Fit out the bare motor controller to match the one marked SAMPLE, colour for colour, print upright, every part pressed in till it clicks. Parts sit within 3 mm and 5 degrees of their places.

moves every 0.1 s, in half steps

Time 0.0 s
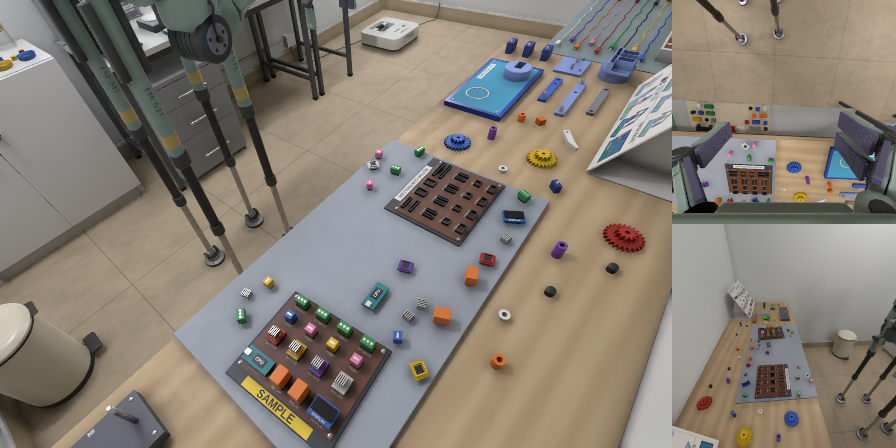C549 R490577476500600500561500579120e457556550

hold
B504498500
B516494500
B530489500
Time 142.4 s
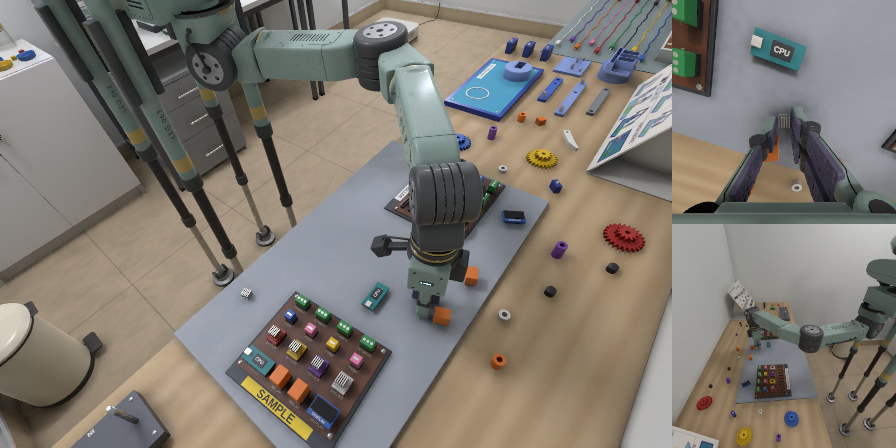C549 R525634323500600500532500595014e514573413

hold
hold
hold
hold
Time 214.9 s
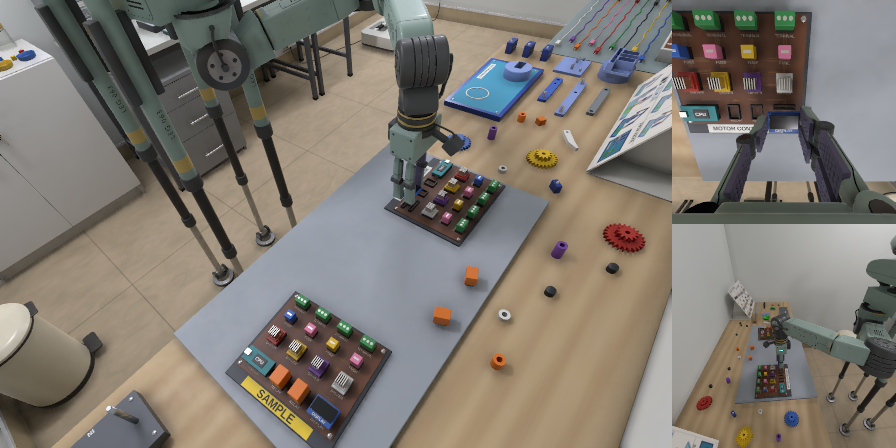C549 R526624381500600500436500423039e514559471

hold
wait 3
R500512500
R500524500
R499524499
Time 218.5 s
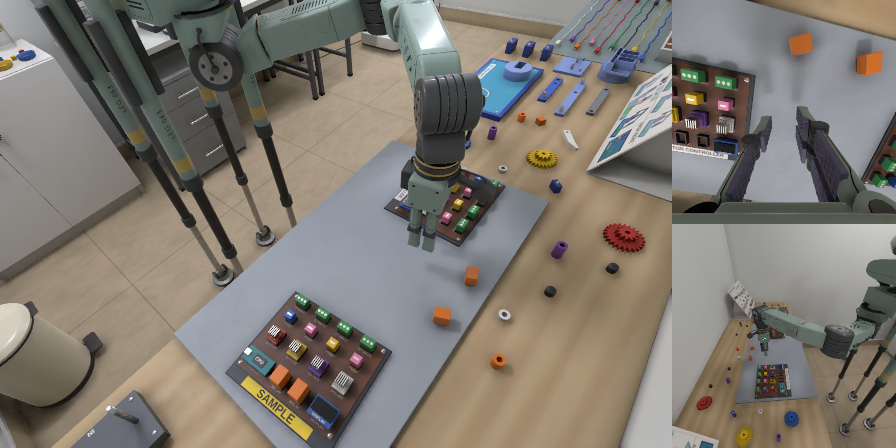C549 R529623348499600500454500411031e518559440

R507500394500480497500
R505502395500480497500
R507504394499480499500
R506508411499482499500
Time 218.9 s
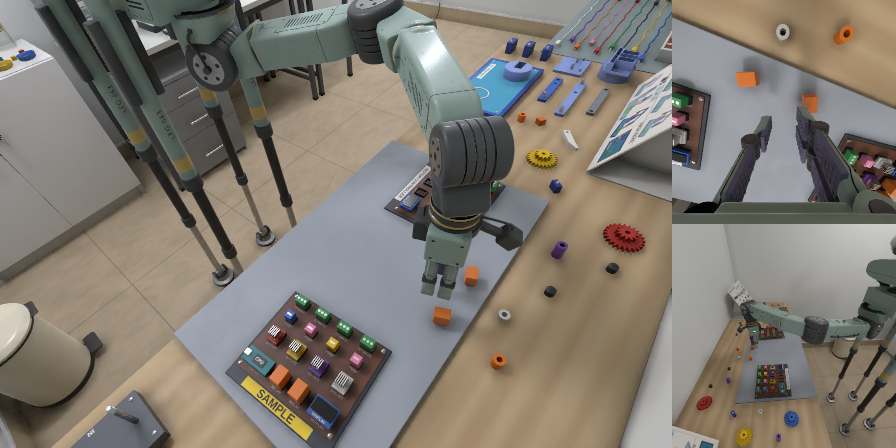C549 R530623327499600501466501406031e514562415

R506514431499486499500
R504518458497492497500
R503518483
R503512497
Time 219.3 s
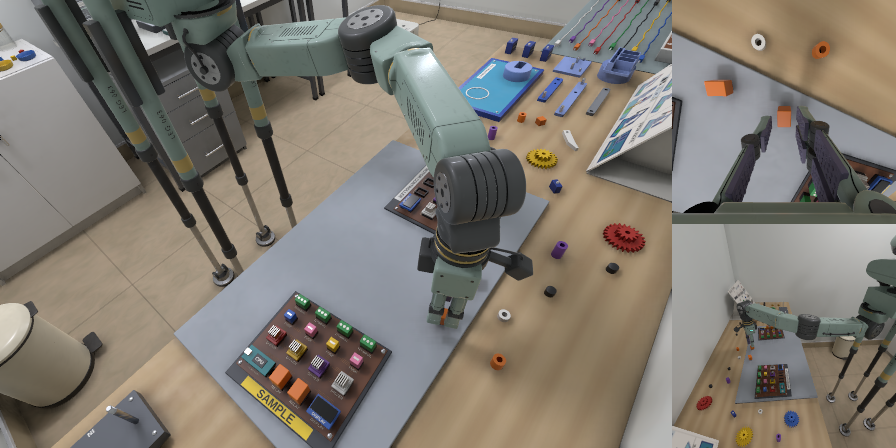C549 R531626317500600500473500404031e509565404

hold
R500502500
hold
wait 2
R500508500
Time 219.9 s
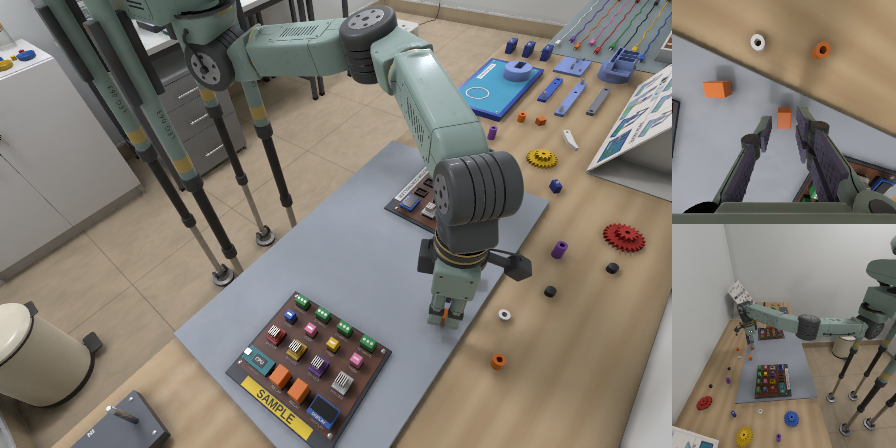C549 R531627317500600500473500404031e510565405

R497516500
R497520500
R500518500
R500512500
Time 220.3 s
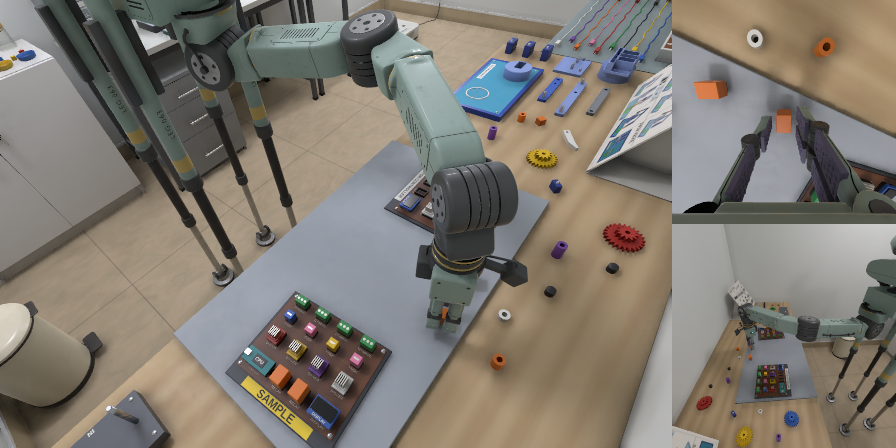C549 R531630317500600500473500404031e510567405

R500506500
hold
R500500500500500500478
hold
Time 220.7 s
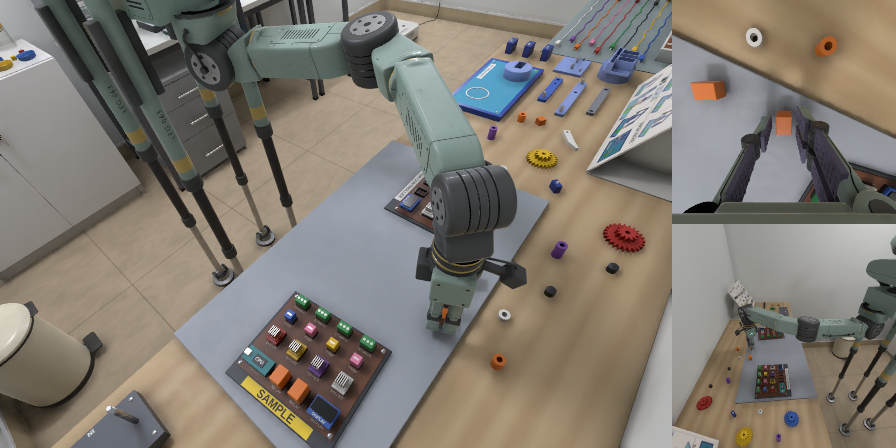C549 R531631317500600500473500404030e510567405

hold
hold
hold
hold
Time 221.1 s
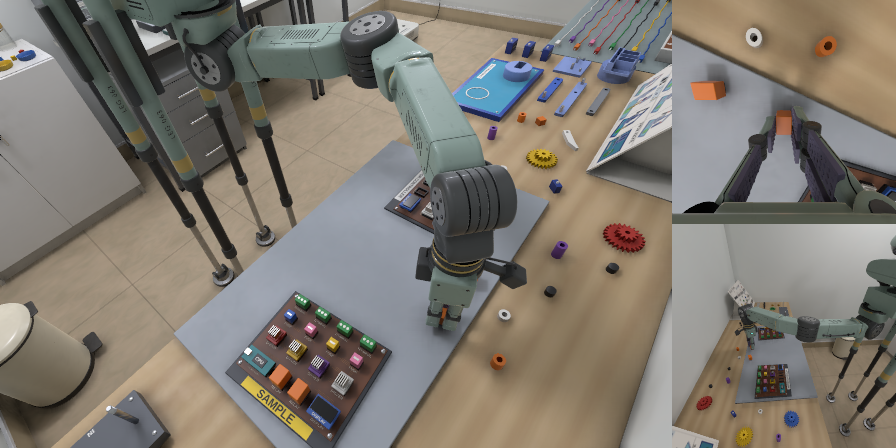C549 R531631317500600500473500404018e510567405

hold
hold
hold
hold
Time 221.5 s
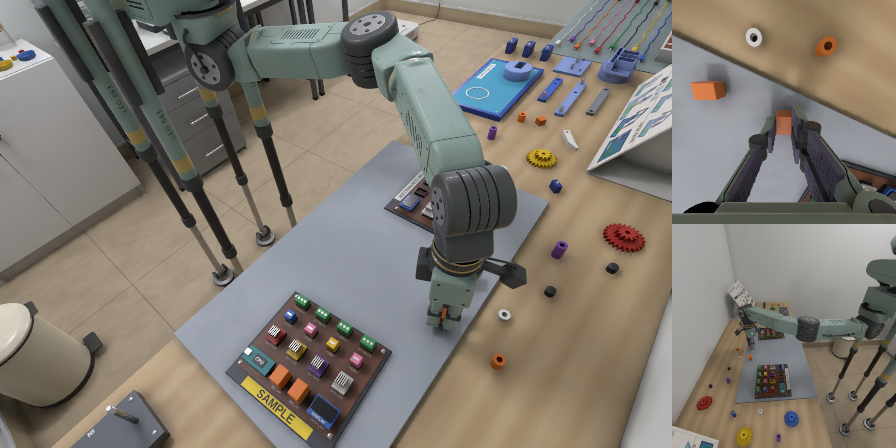C549 R531631317500600500473500404018e510567405

R499488501
R501476507500502500500
R502462528500506500500
R503454552501508501500
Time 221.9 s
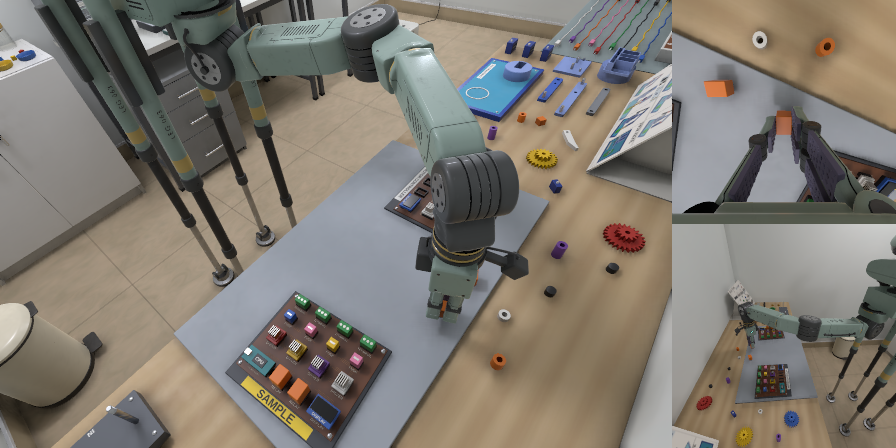C549 R531626320500600500471500404018e511564408

R504454579501512501500
R505464598501516501500
R504480606500518503500
R504492609500518503500
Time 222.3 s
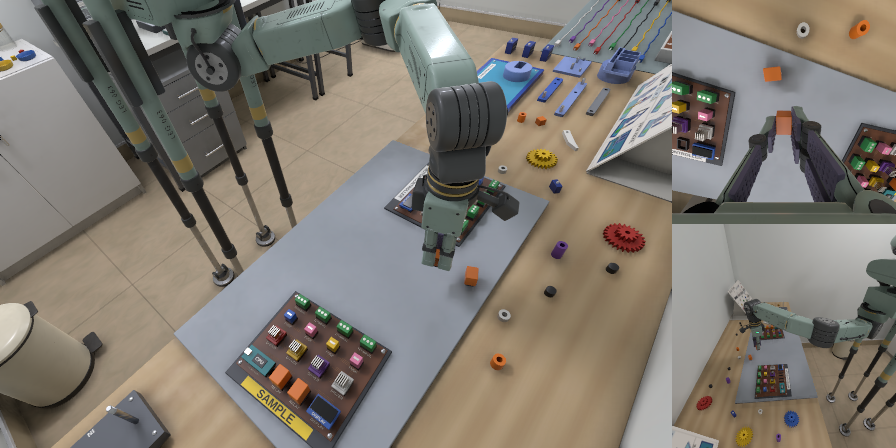C549 R531619337501600500462500408018e516558429

R506500610501518501500
R506500613501518501500
R504500612501520501500
R504500609501518501500e492506602
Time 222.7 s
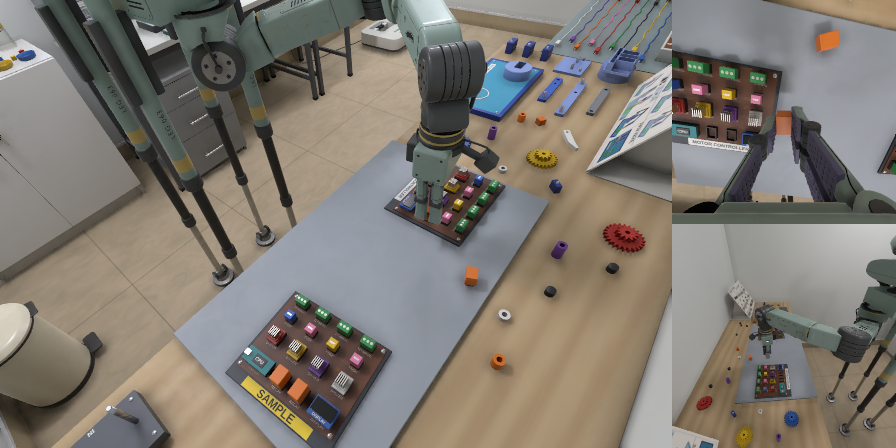C549 R532618364500600499448499415018e517556453

R504500606501518501500
R506502605501518501500
R504506585501514501500
R503510558501510501500
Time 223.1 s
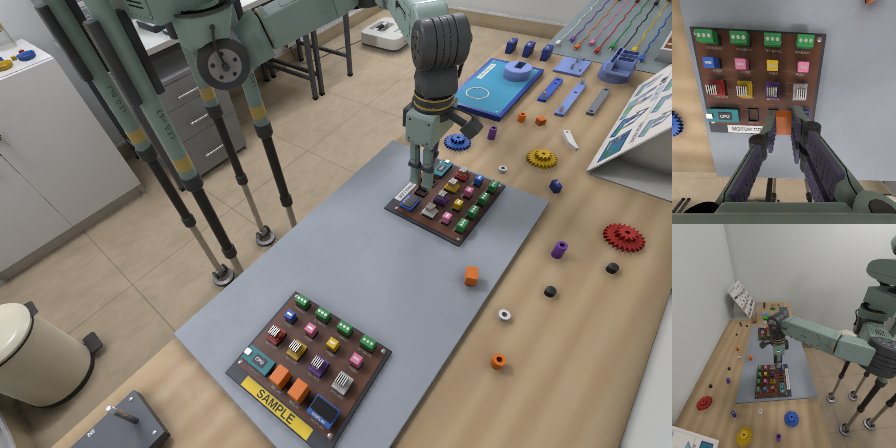C549 R533619385500600499438499422018e513558474

R502514531
R501512510
R501508501
R500502500
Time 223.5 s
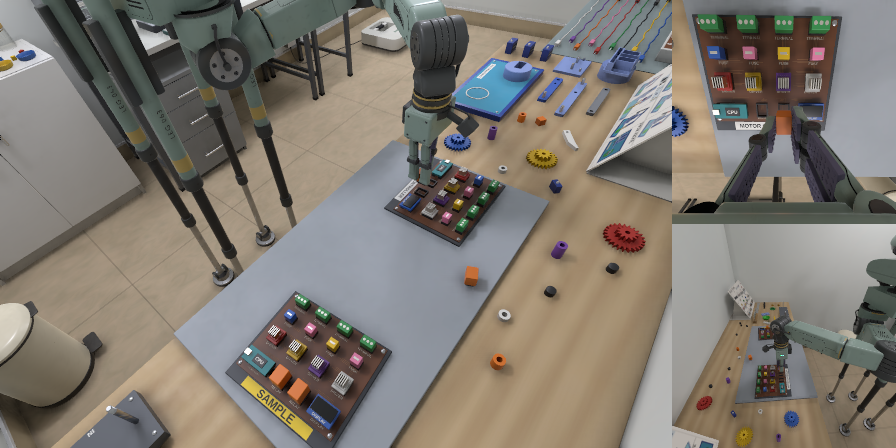C549 R533621389499600500436500423018e512559477

hold
hold
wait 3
R501512499
R501524499
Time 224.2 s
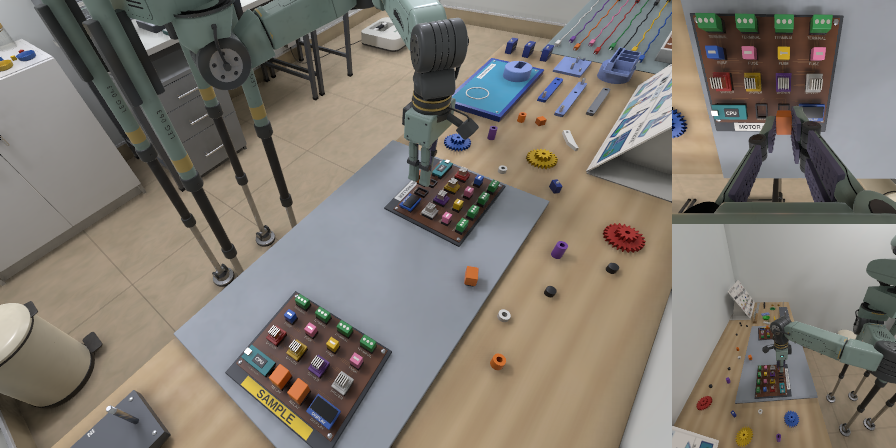C549 R533622389499600500436500423018e512559477

R501526499
R500522500
R500516500
R500514500
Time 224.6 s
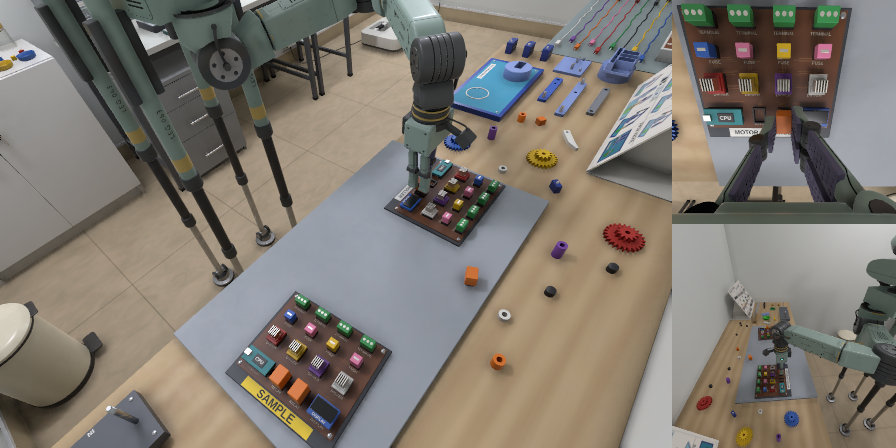C549 R533627389499600500436500423018e513562477

R500516500
R500520500
R501526499500502500500
R501528499
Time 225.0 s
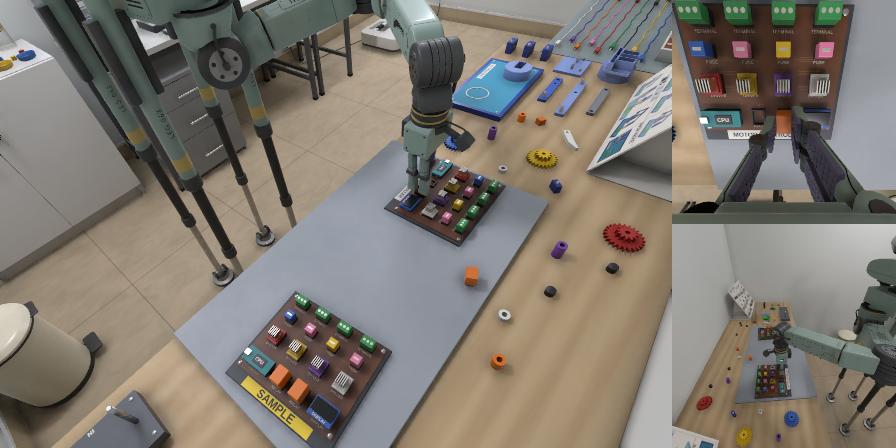C549 R533629389500600500435500424018e513562477

R501524499500500500500
R501522499
R501514499
R501504499
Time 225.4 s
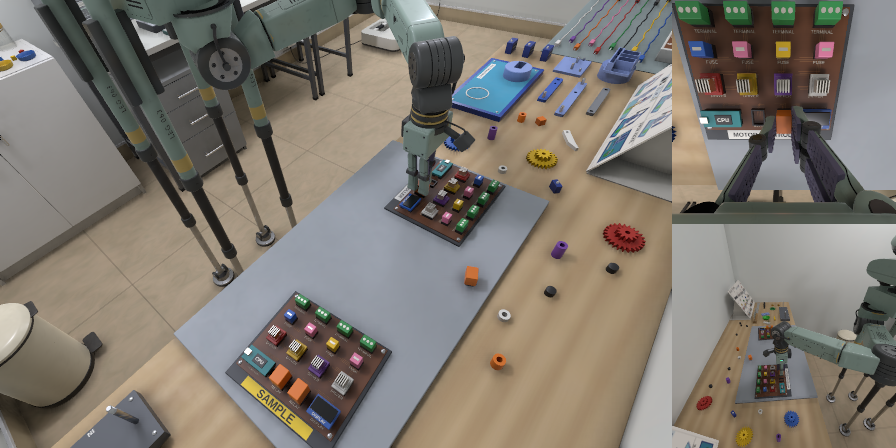C549 R533629389500600500435500424018e513562477

R501502499
hold
hold
R501502499500500500510
R501502499500500500506
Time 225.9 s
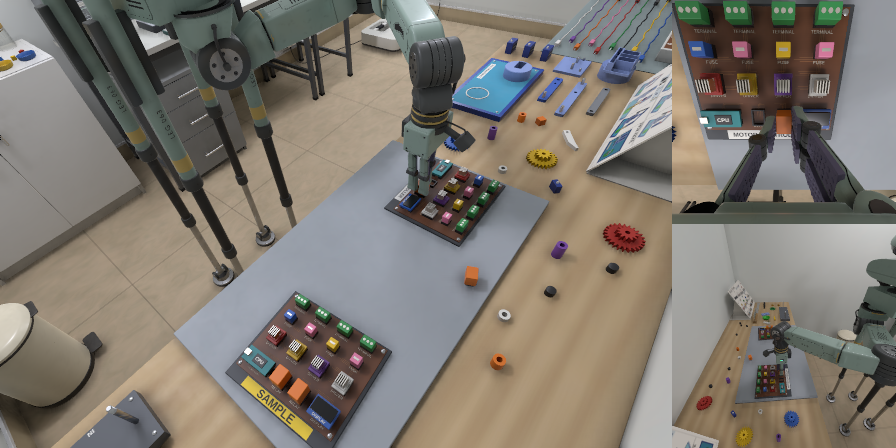C549 R533629389500600500435500424020e513562477

R500502500
hold
R500496500
R500486500
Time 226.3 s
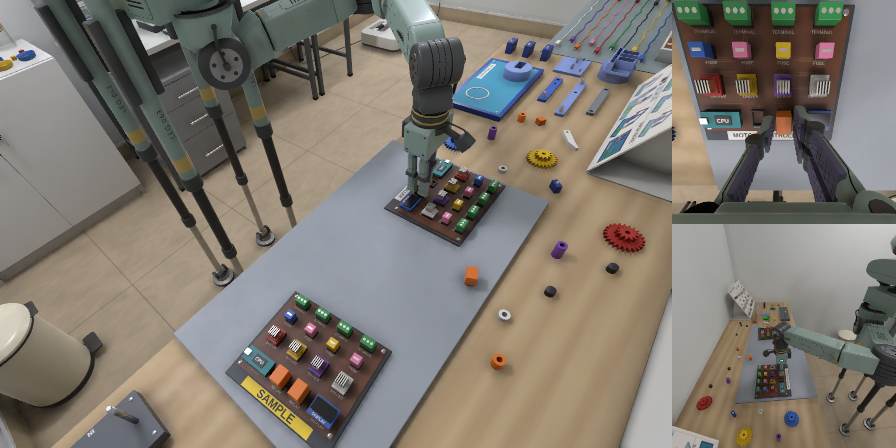C549 R533629389500600500435500424024e513562477

R502476490500498500513
R506472478500494500500
R511476454500490500500
R516488424500484500500
